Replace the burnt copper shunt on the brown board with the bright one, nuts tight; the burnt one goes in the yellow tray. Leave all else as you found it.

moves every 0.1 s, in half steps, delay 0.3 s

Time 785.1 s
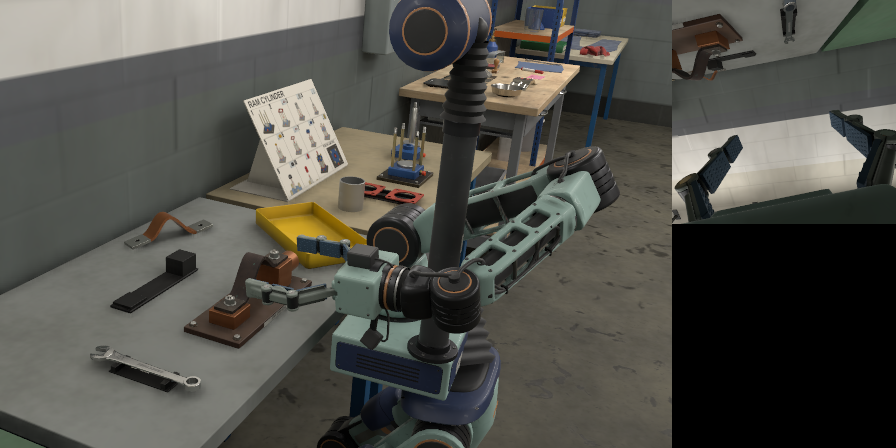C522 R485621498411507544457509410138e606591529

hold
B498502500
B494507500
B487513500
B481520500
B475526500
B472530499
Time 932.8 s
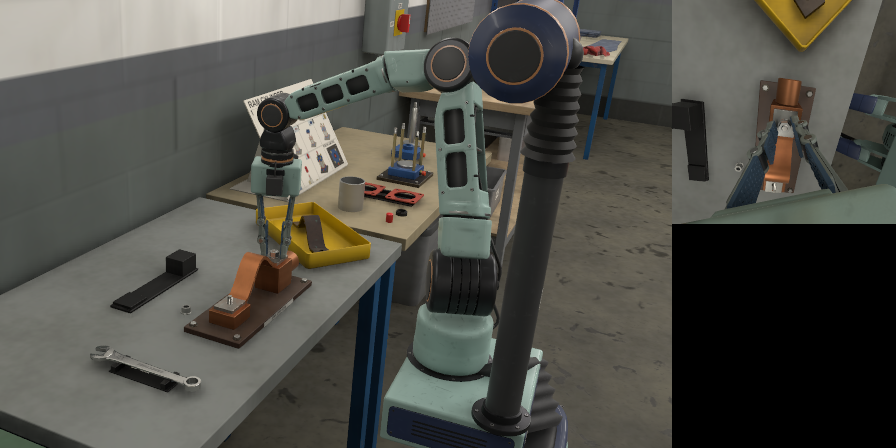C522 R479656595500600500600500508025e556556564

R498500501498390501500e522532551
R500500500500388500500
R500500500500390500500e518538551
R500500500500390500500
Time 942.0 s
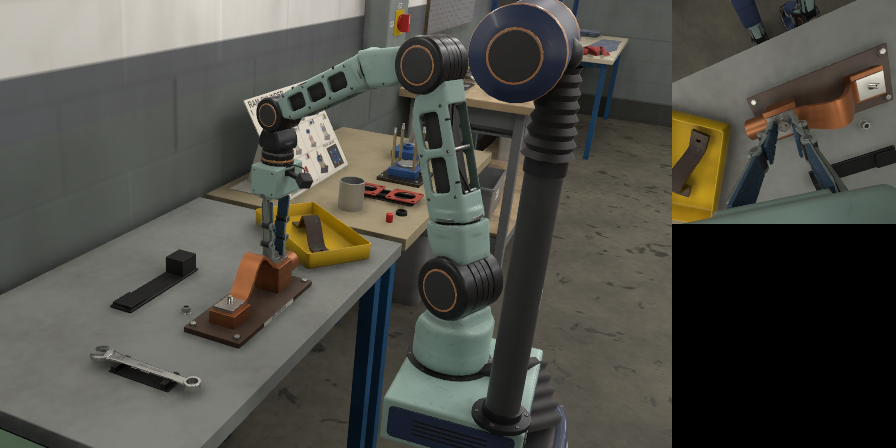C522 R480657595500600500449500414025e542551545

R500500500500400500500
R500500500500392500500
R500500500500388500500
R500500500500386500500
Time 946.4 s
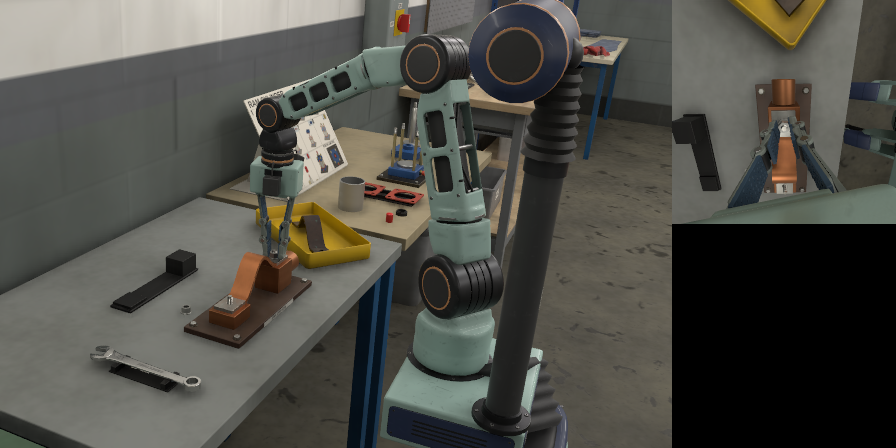C522 R480656595500600500596500472018e544551548

R498500501500550500500
R499502503500534500500
R499502503500520500500
hold
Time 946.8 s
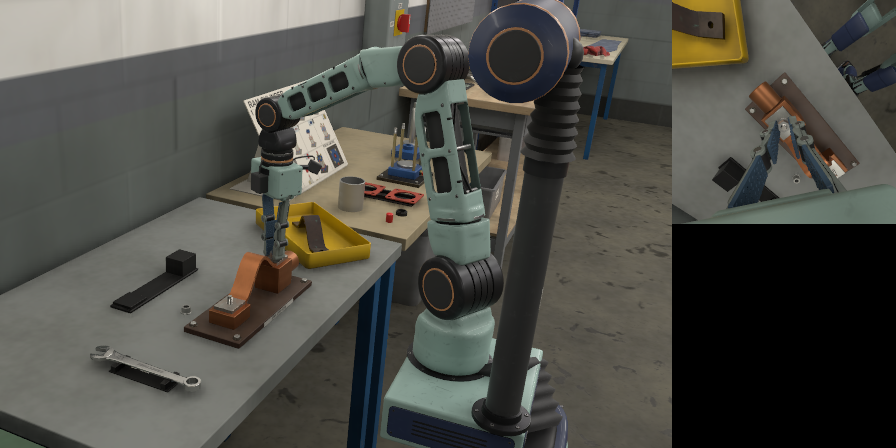C522 R479656595500600500557500418017e543551546

hold
R499502503500518500500
R499502503500534500500
R499502503500528500500
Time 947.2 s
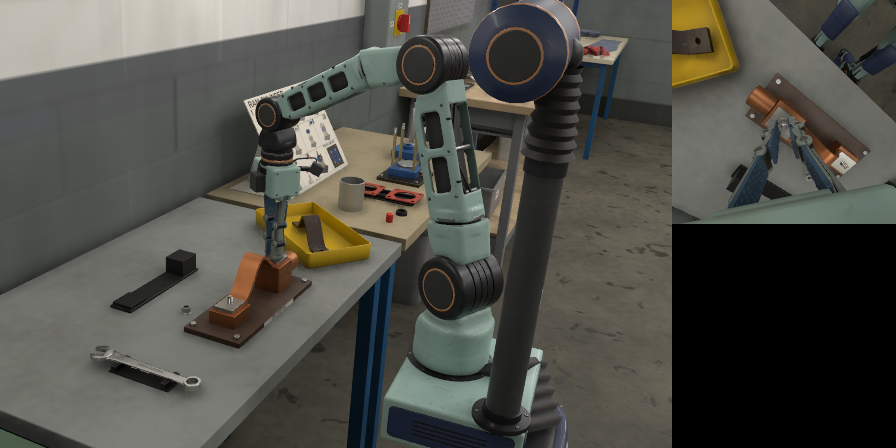C522 R479656595500600500549500413016e543551546

hold
hold
R501502502502502499514
R501502502502502499508
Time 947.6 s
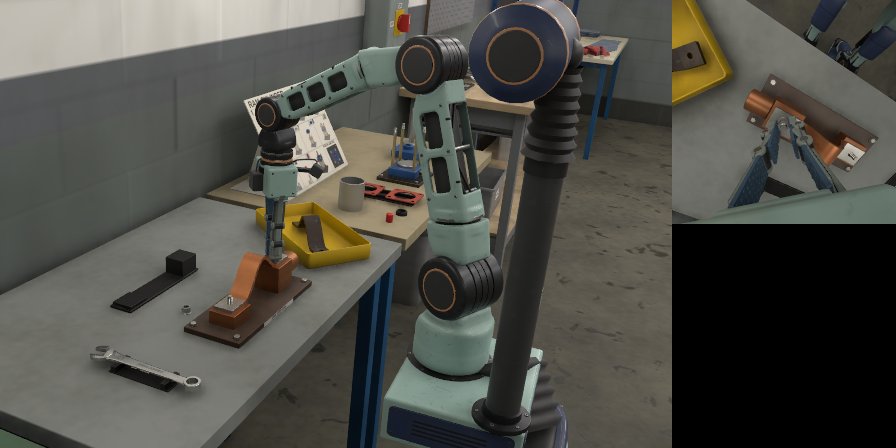C522 R479656595500600500534500406017e542551546

hold
hold
R500496500500500500507
R500482500
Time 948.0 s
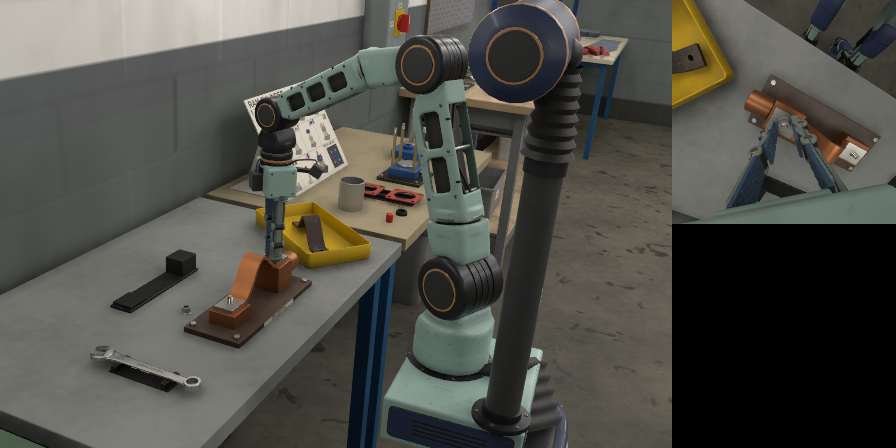C522 R479657595500600500533500406025e542551546

R497466497500496500500
R482450488500486500500
R464440475500474500500
R446450461500466500500
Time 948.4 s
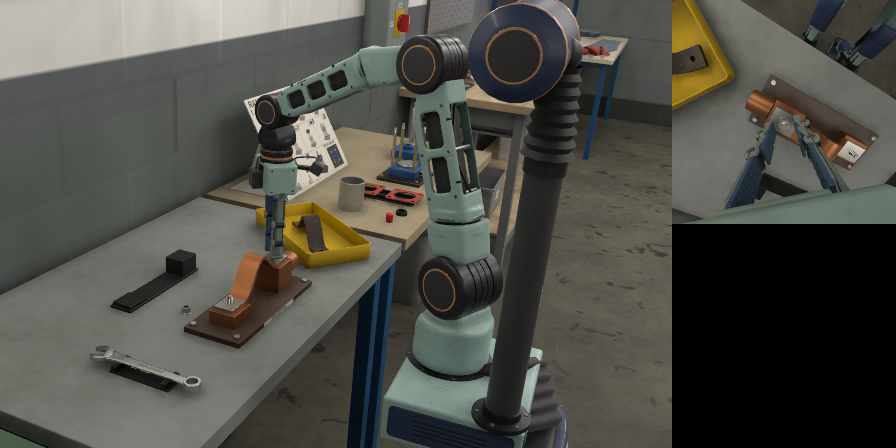C522 R479653595500600500534500406032e543551545

R431468450500464500500e481506512
R422488445498464501500
R422502445498466501500
R421518441500464500500
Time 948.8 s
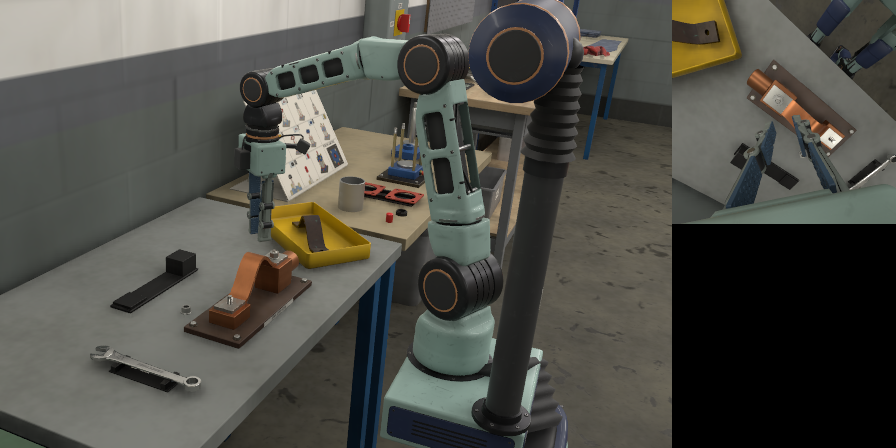C522 R468642587500600501554501416032e541551544

R424532444500464500500
R431548452498466501500
R440560457499466503500
R454572465501466502500
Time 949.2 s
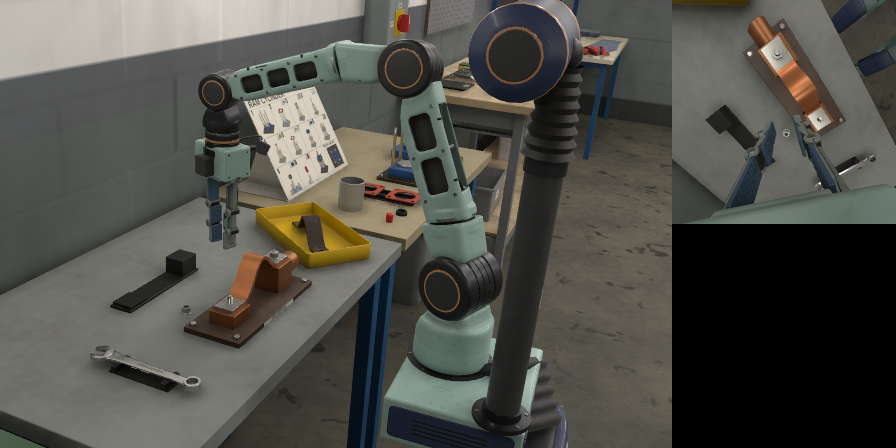C522 R451645575501600500575500433032e532555548

R469574476501468502500
R482562488499476503500
R491544495499476503500
R497522497499448503500
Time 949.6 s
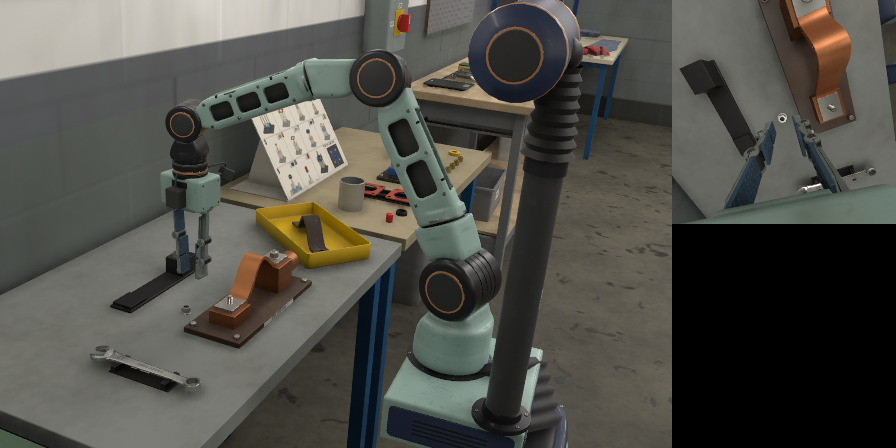C522 R441658568501600500588499452032e523560551

R500506500500416500500e505508524
R501500502500400500500
R501500502498394501500
R500500500498396501500
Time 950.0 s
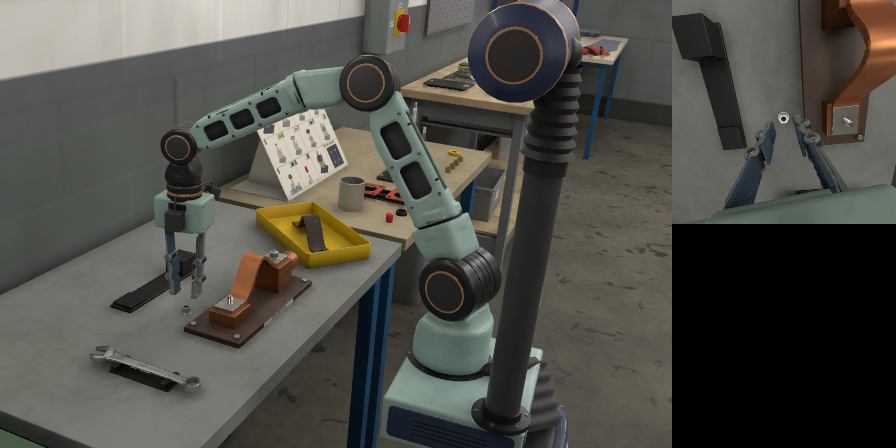C522 R439666567500600500598500482032e519563554

R500500500500396500500e507510529
R500500500500394500500
R501500502498396501500
R500500500498396501500
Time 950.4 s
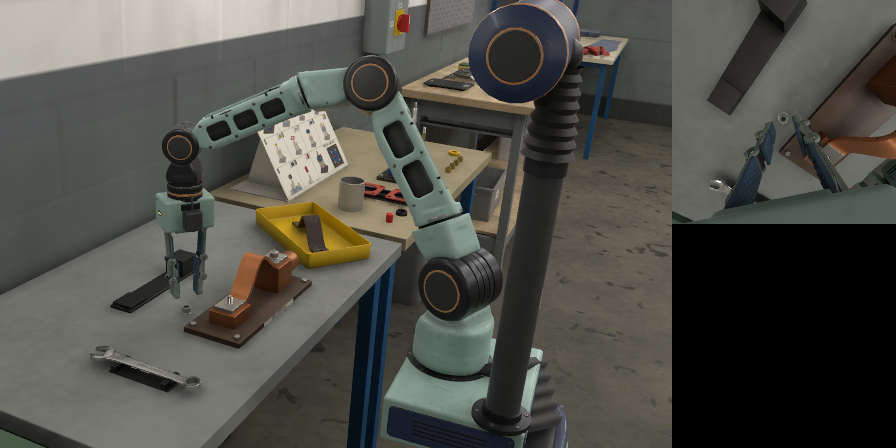C522 R439666567500600500582500557032e521564559

R500500500500398500500e505514530
R500500500500396500500
R500500500500394500500
R500500500498394501500
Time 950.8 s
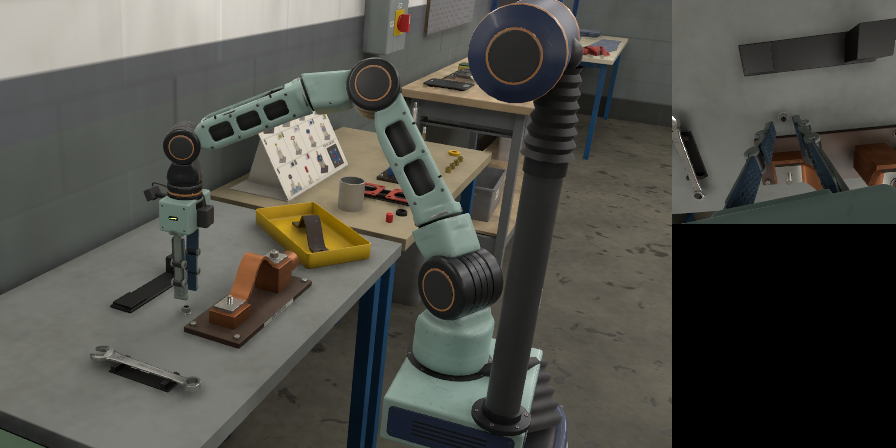C522 R439666567500600500509500600032e522568567

R500500500498396501500e505522535
R500502500500396500500
R500500500500396500500e503526535
R499500498500396500500
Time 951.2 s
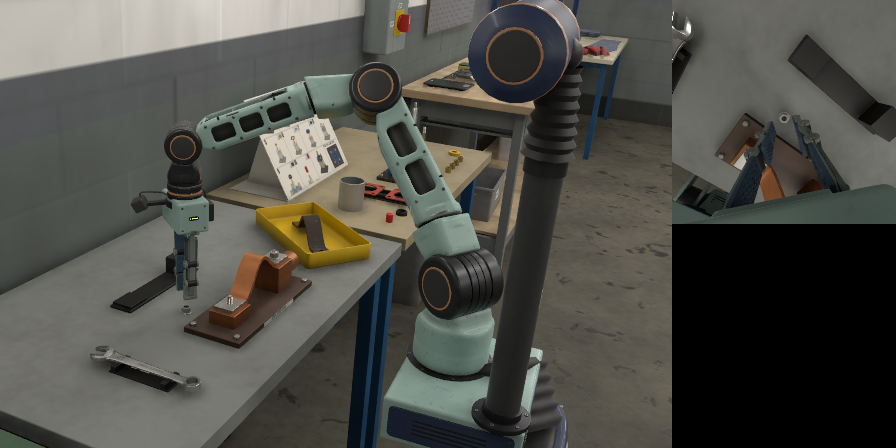C522 R440666567500600500436500576032e523572574

R501500502500402500500
R500502500500434500500
R500504500500468500500
R499506498500486500500
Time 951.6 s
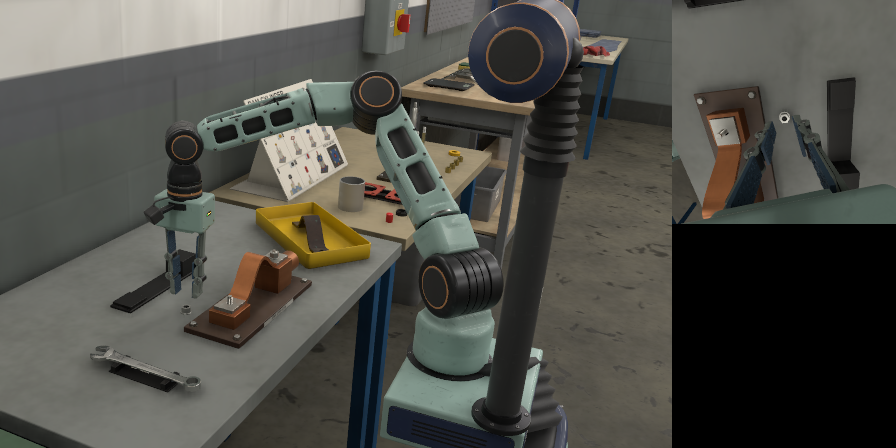C522 R439666567500600500401500511032e523577581

R499504498500490500500
R500502500
hold
hold
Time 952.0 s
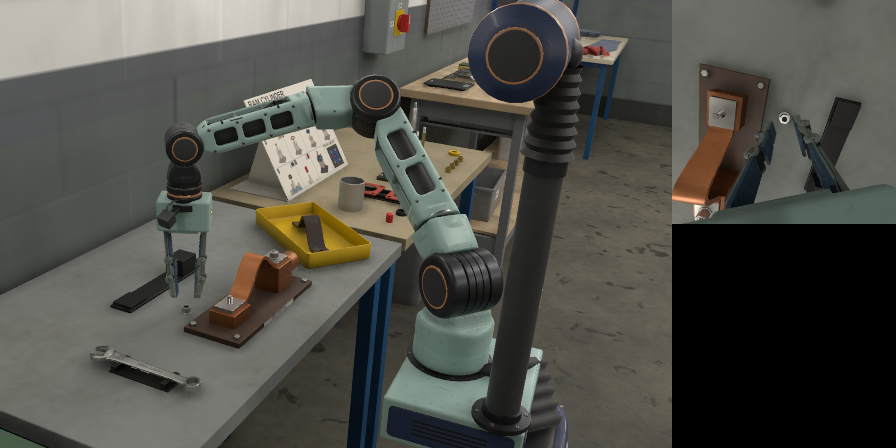C522 R439667567500600500400500493032e523578582

hold
R500518500498496501500
R497536499498492501500e495520515
R498542501500494500500e491522516
R497532499500496500500
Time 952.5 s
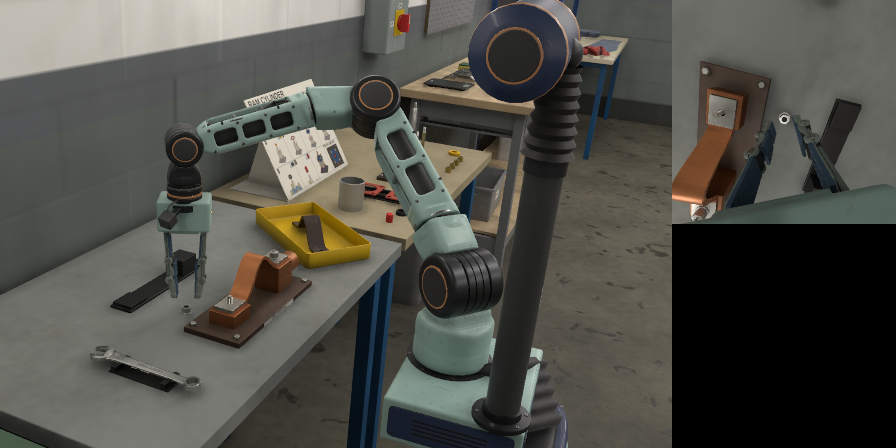C522 R439667567500600500400500492032e523579582

R499518498
hold
hold
R500500500501500502477
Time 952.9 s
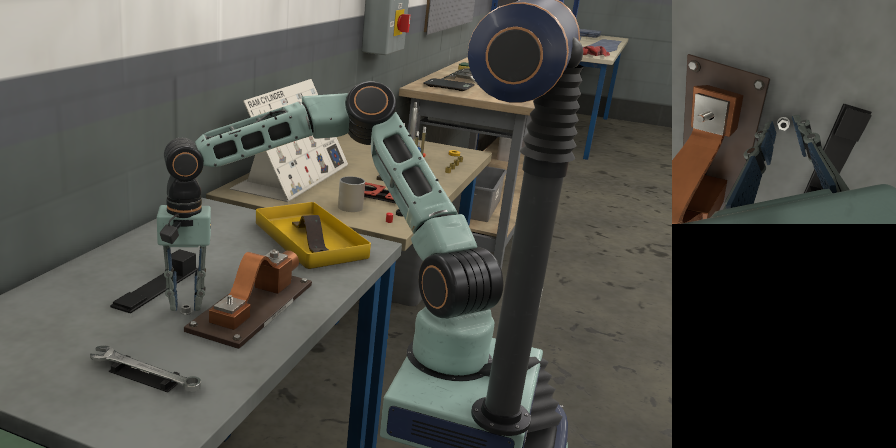C522 R439675567500600500401500488032e521583585

hold
R500500500500500500500
hold
hold
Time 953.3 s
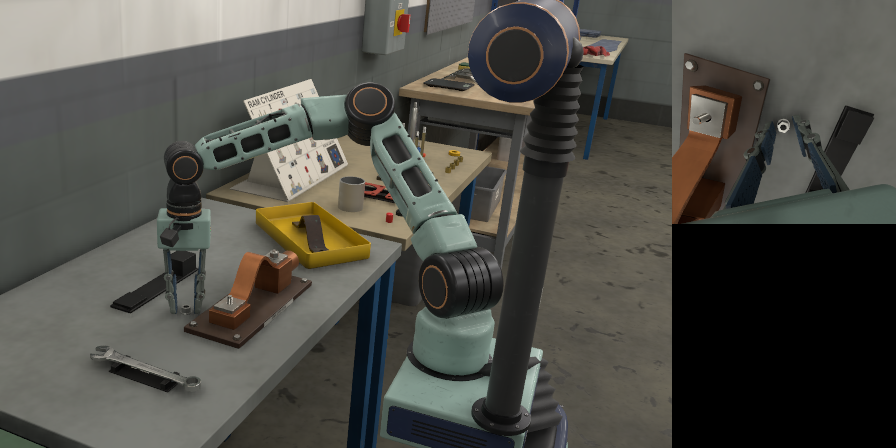C522 R439675567500600500401500488025e522582585

hold
hold
hold
R502484499500498500500
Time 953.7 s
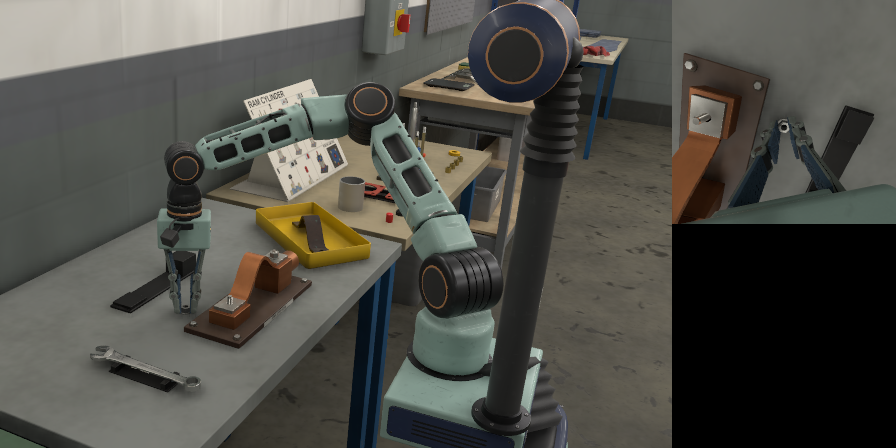C522 R439675567500600500401500488016e522582585

R504468499500492500500
R513458495500482500500
R523456493500472500500
R530458488500466500500
R535462484500464500500
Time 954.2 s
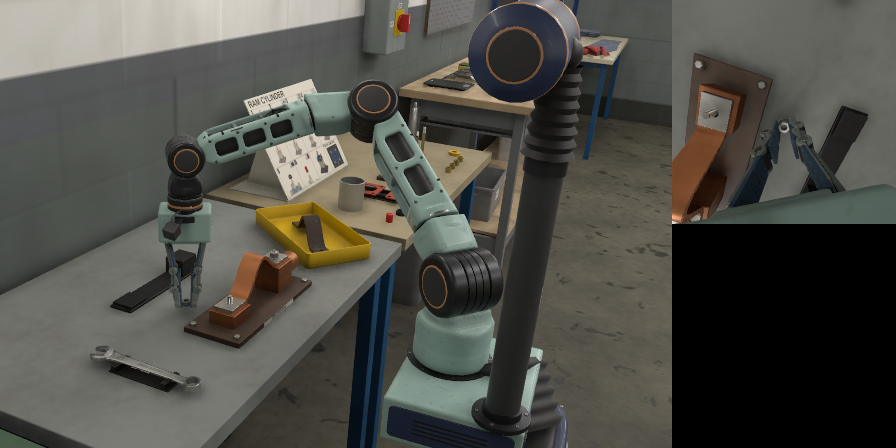C522 R440670566500600500402500481016e524580584

R538468483499464498500
R540468482499464498500
R540470482499466498500e535492508
R542474481500466500500
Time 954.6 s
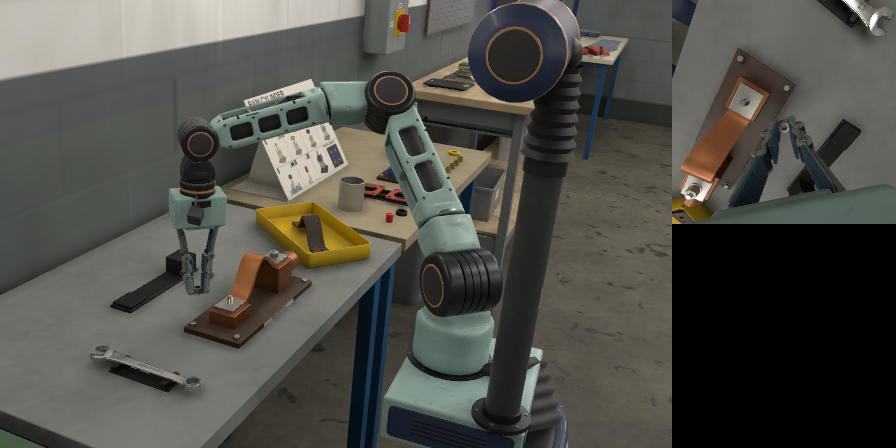C522 R446662564499600500409499459016e530576584

R545482482500464500500
R544488480499466498500
R533504485499474498500
R520516490499482498500
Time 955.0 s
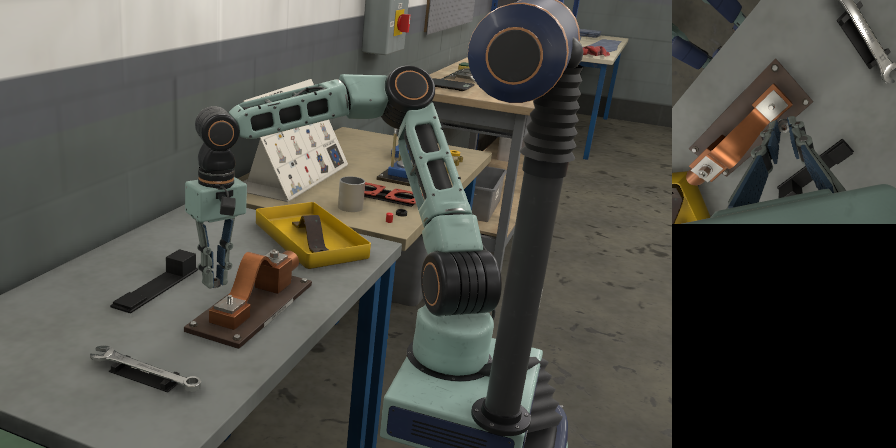C522 R457656559499600500425499434016e540573585

R509512494499490498500
R502504499
hold
hold
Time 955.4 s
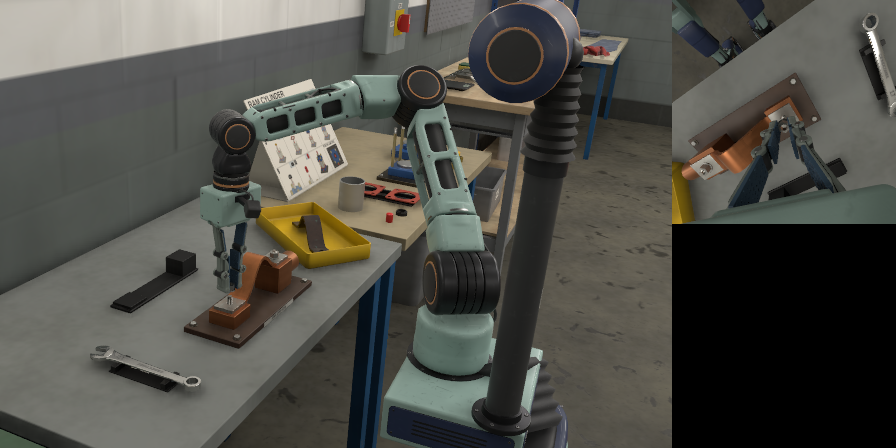C522 R462658557500600500436500423016e543574587

hold
R501506497
R501512497
R500514500
R500514500
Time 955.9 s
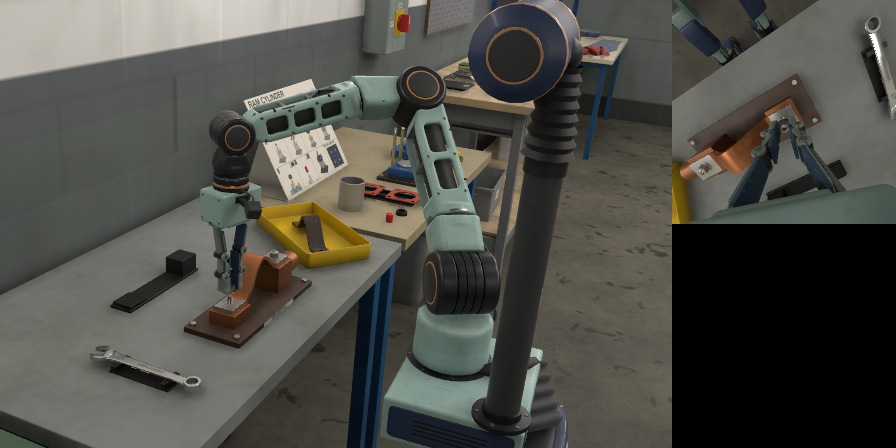C522 R462658557500600500436500423016e543574587

R499516498
R499520498
hold
hold
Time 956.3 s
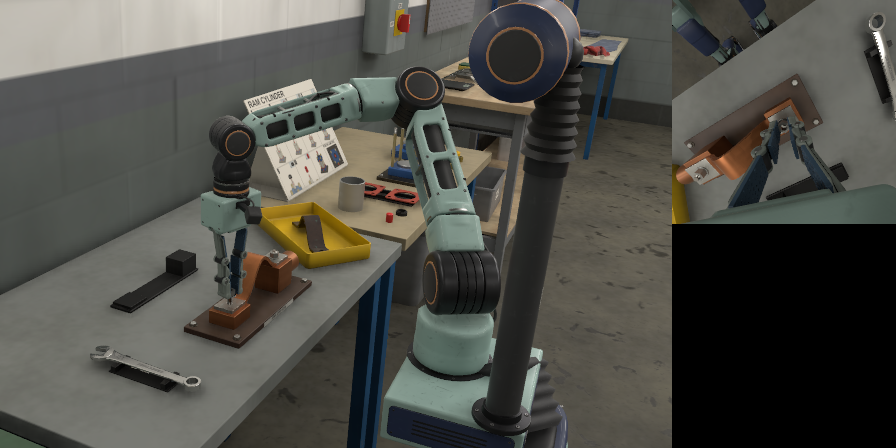C522 R462660557500600500436500423016e542574587

R499500503
hold
R499500503498508501500
R499500503498546501500
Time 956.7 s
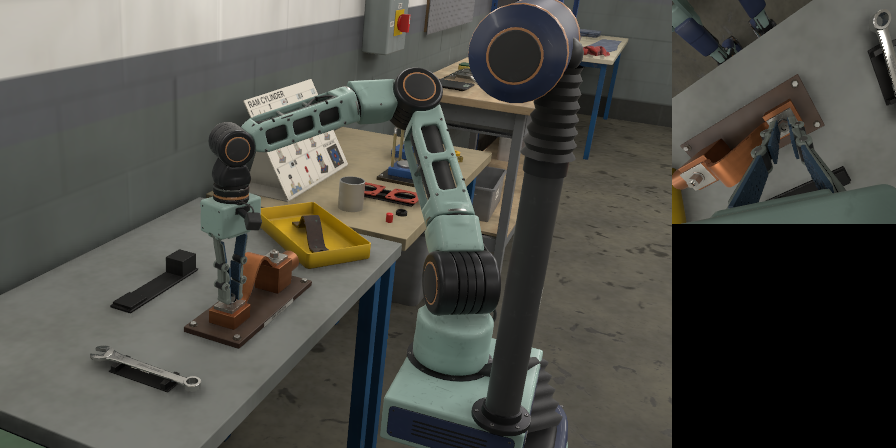C522 R462663556500600500436500423016e542575587

R498500501500588500500e507464463
R498502501502608499500
R498502501502612499500
R498502501502612499500e501458444
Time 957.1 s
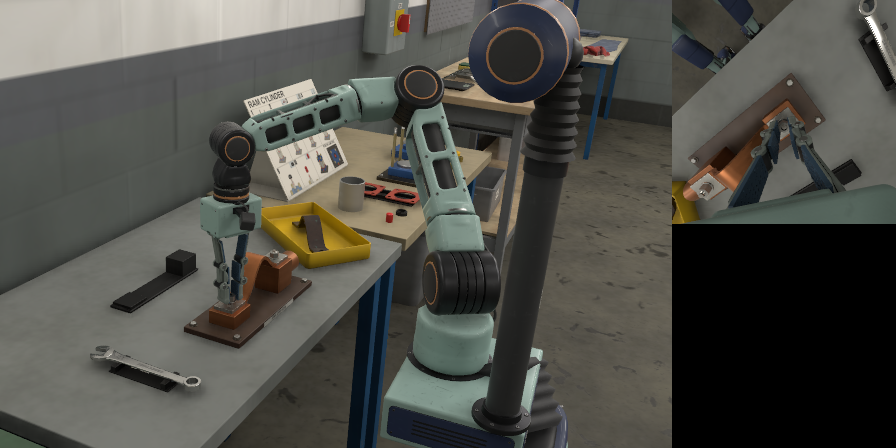C522 R462663556500600499420499440016e542573586

R499502503501614497500
R501502502501614497500
R500502500502612499500
R500502500502612499500e495476448
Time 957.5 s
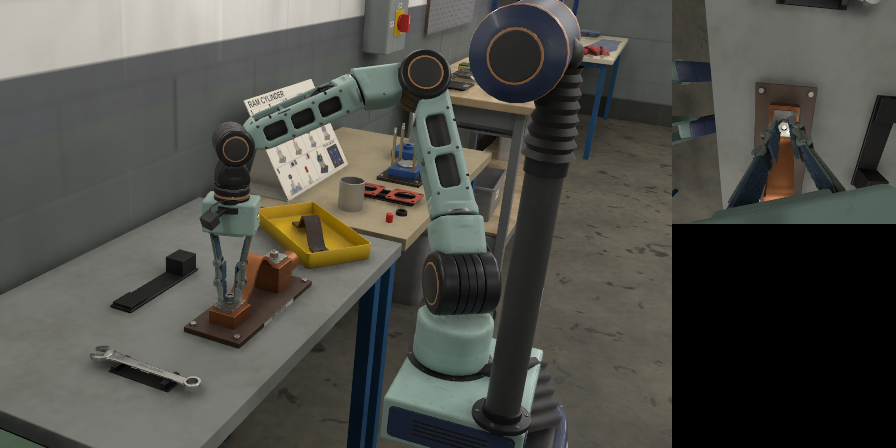C522 R462663556500600499404500529016e543562572

R500502500501612497500
R500502500501612497500
R500502500501612497500
R500502500499612498500e492490469
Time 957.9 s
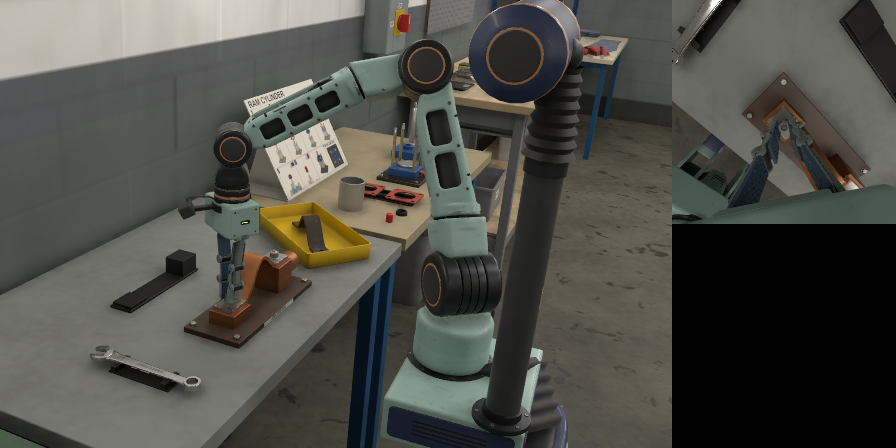C522 R462663556499600499458500591016e542557560

R500502500499614498500
R500504500499612498500
R500504500499612498500
R500504500501610497500e495496483
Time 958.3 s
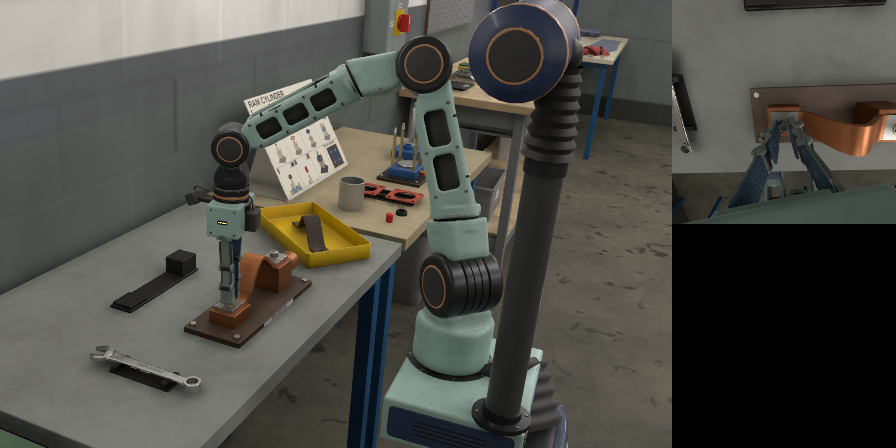C522 R462663556500600499529501596016e541554554

R500504500501612497500
R500504500499612498500
R500504500500604500500
R500504500500566500500
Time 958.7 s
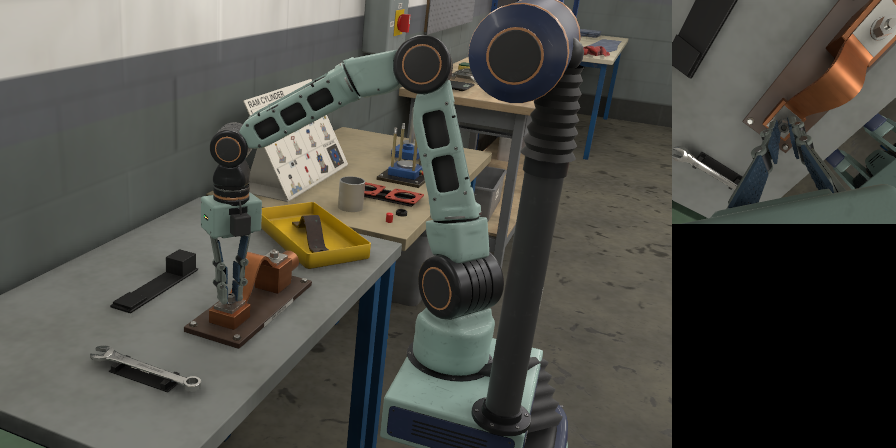C522 R462663556500600500591500542016e539553548

R499504498500522500515
R499504498500502500509
hold
hold
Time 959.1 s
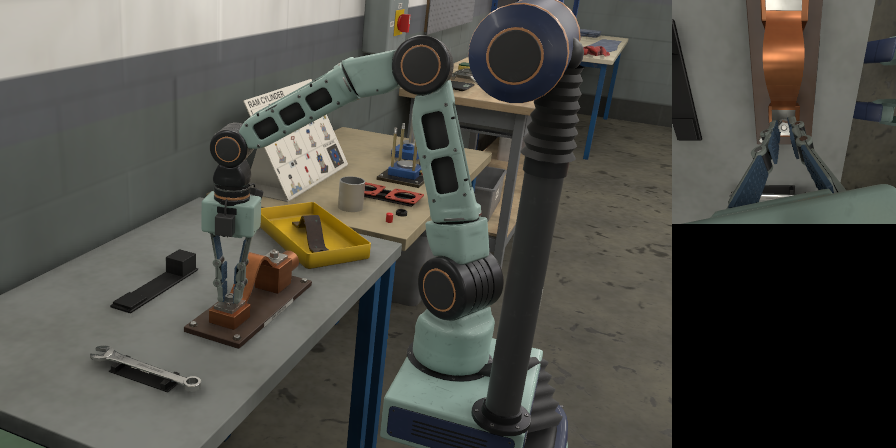C522 R462663556499600499598501482016e539552545

R500504500500490500500
R500502500500452500500
R500502500500410500500e502504521
R501504502500390500500
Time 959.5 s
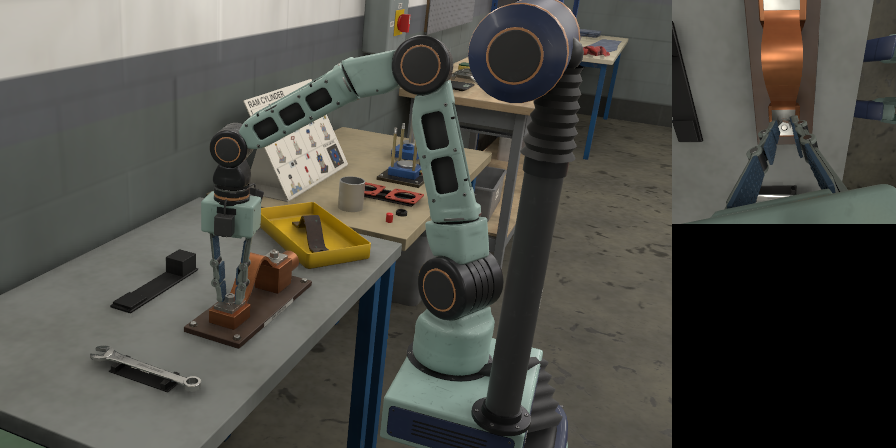C522 R462663556499600500598501483025e539552545

R501502502500386500500
R499500498500388500500
R499500498500388500500e505508528
R500500500498388501500
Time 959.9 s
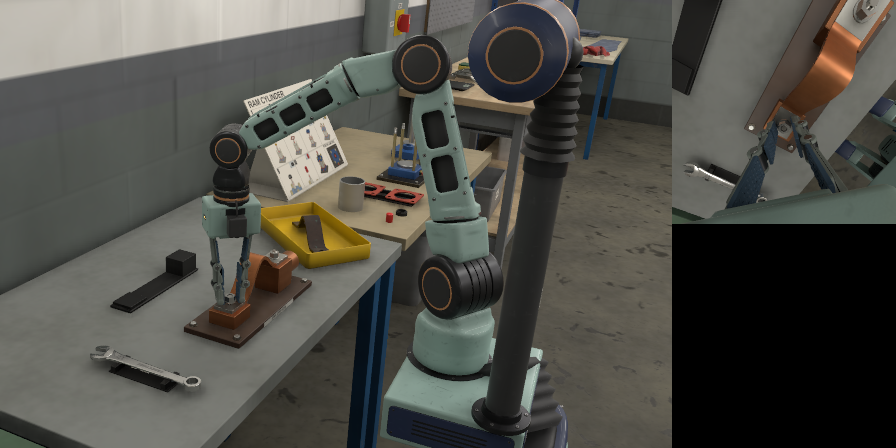C522 R462663557500600500589500546025e539553548

R501500502499388503500
R500500500501388502500e507510534
R500500500500390500500
R498500501500388500500
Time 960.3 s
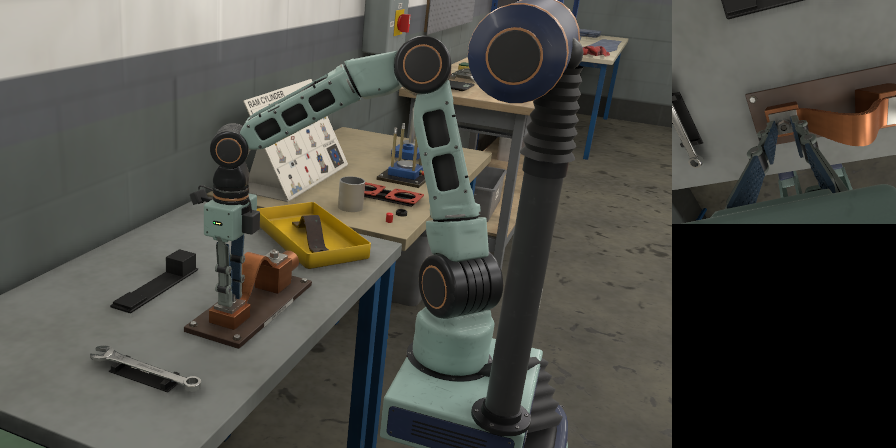C522 R462663556500600499525501597025e540554553

R500500500500388500500
R502500499500390500500e506522549
R500500500498390501500
R500500500498390501500
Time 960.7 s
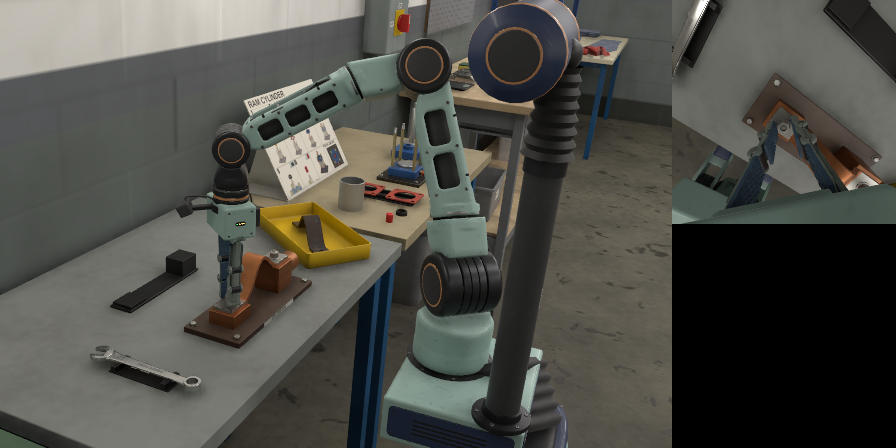C522 R462663556500600500444500583025e541557561

R498500501501388502500
R500502500501388502500e500540560
R500502500500390500500
R500500500500388500500
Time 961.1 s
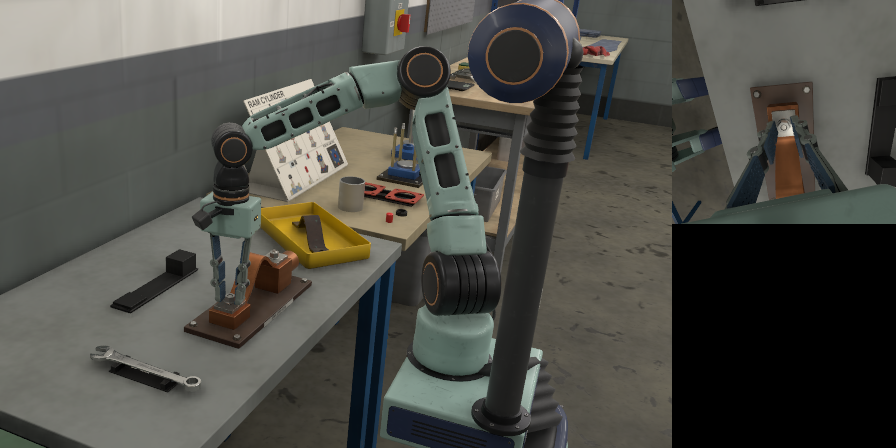C522 R462663556500600500400500504025e543564574

R500500500500398500500
R500500500500436500500
R500500500500476500500
R500500500
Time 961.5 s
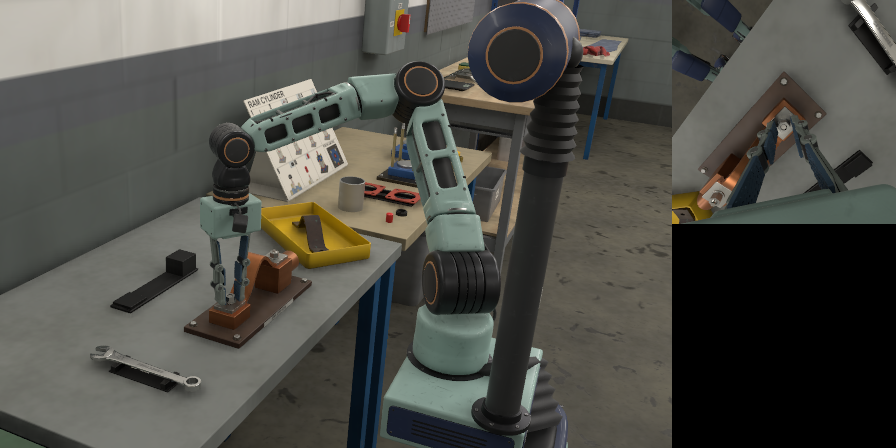C522 R462663556500600500428500431025e542573586

R500502500500500500484
hold
R500500500
hold
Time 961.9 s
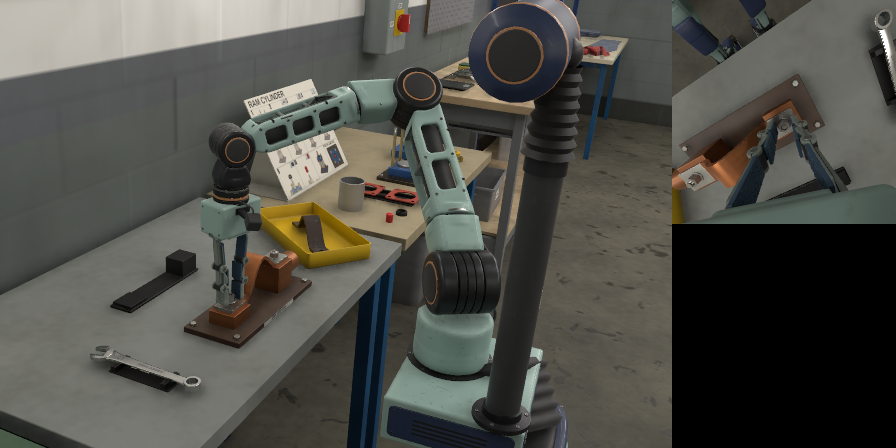C522 R462663556500600500436500423025e542574587

hold
hold
R500502500500510500500
R500502500500548500500
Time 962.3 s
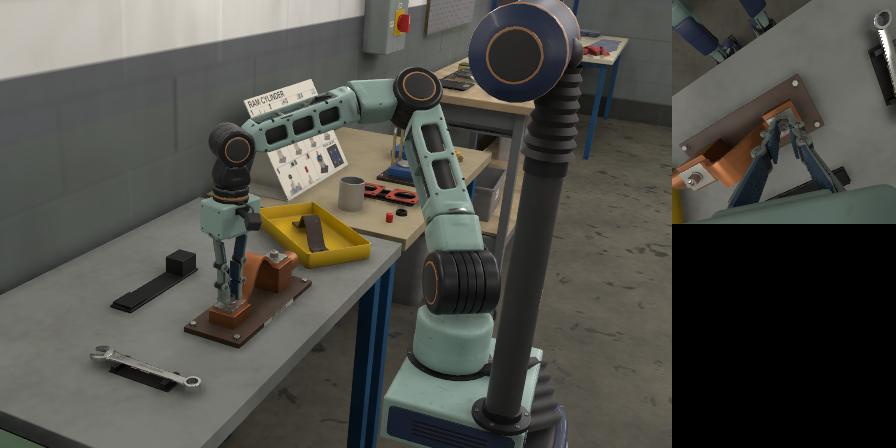C522 R462663556500600500436500423016e542574587

R500502500500588500500e506468465
R500502500500608500500
R500502500500612500500
R500502500499614498500
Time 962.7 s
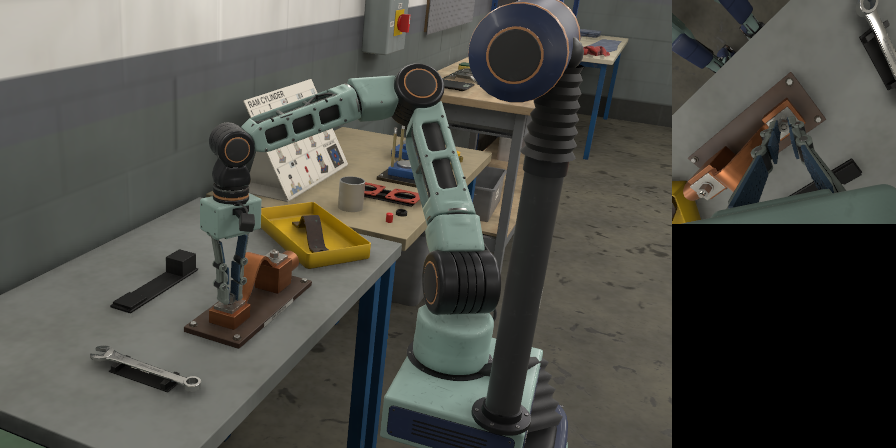C522 R462663556500600500420500441016e542573585

R500502500499610498500
R499502498501610497500e496470448
R499502498501610497500
R499502498501610497500
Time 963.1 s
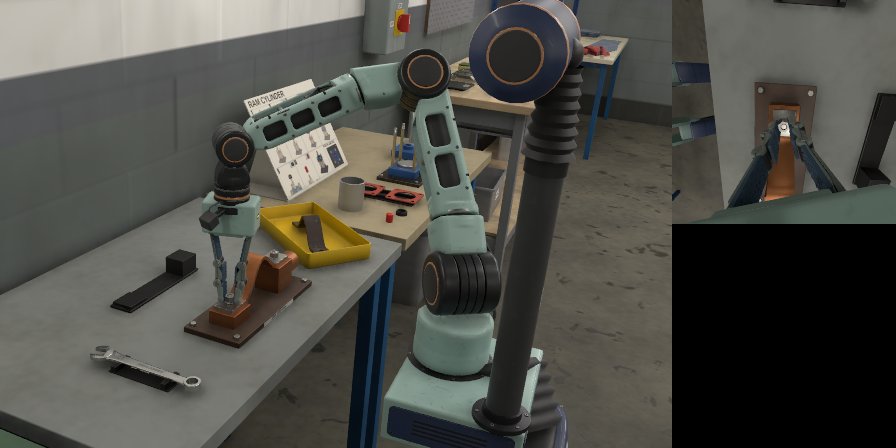C522 R462663557499600499405500530016e543562571

R497504499501612497500
R497504499499612498500e493484462
R498504501500612500500
R498504501500612500500
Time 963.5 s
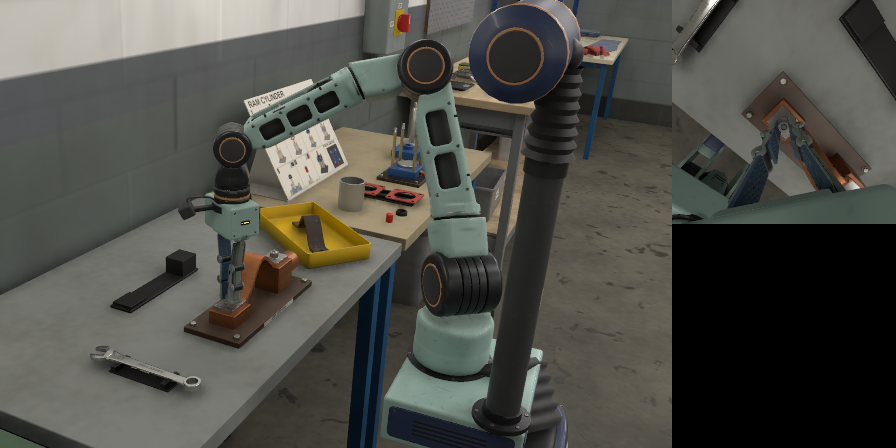C522 R462663556500600500449500586016e542557562

R498504501499610498500
R498504501501612497500e492494480
R498504501501610497500
R498504501500612500500
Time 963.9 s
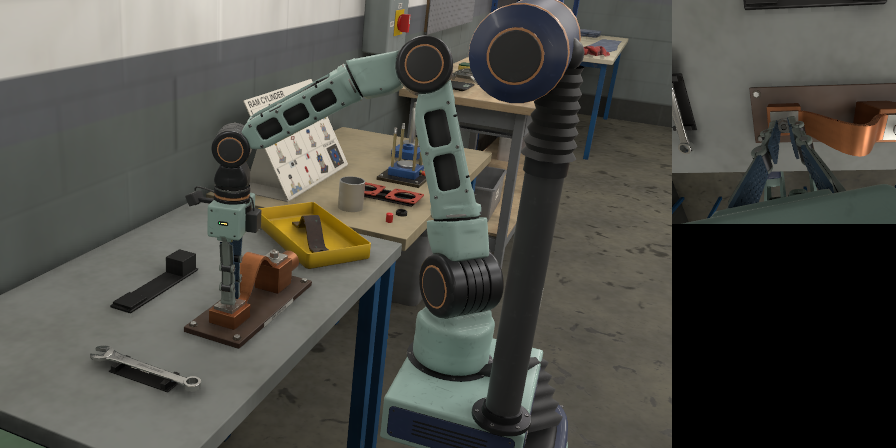C522 R462663556500600499540501592016e540554552

R498504501500612500500
R498504501501610497500
R498504501501604497500e496500491
R499504503500566500500
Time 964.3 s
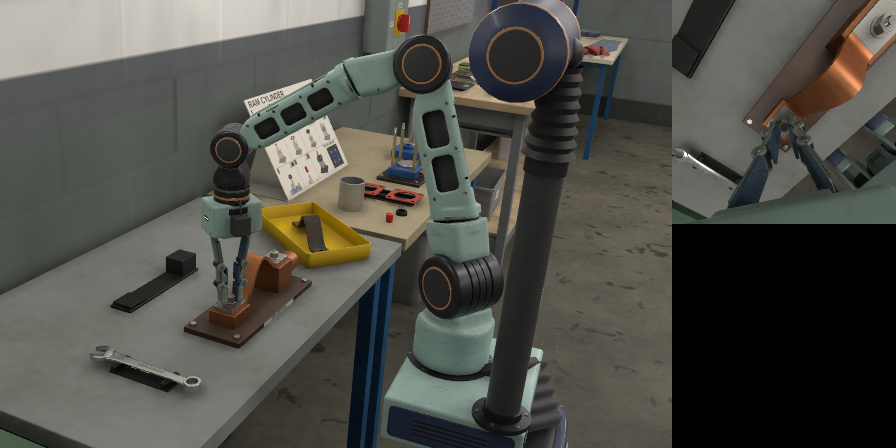C522 R462663556499600499591501542016e539553548

R501504502500524500515
R501504502502504499508
hold
R500504500
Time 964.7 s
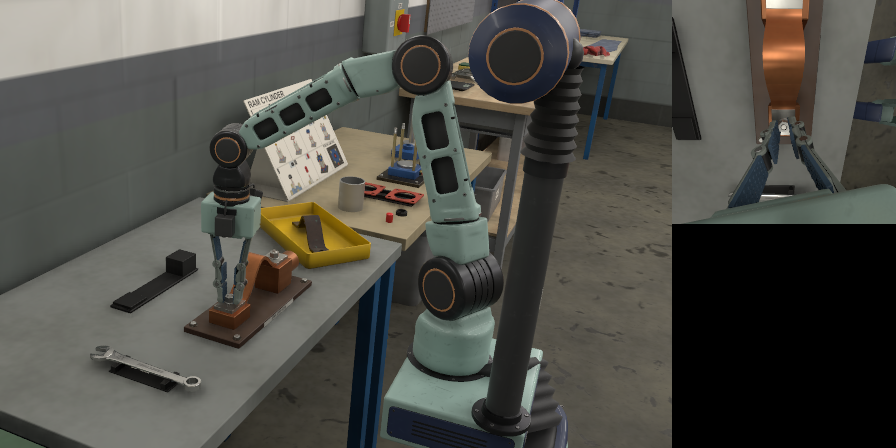C522 R462663556499600499599501483016e539552545

hold
hold
hold
R502504499500452500500
